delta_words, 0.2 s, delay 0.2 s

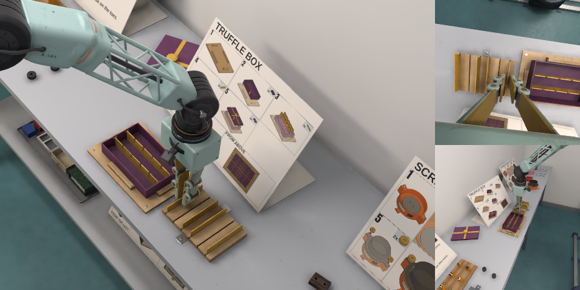R 38 1443 1045, -1 100 -1, -66 0 76, 14. Camera 1491, 6 77 64, 100 -8 0

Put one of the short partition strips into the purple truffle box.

R down 5 tipright 1 close 14
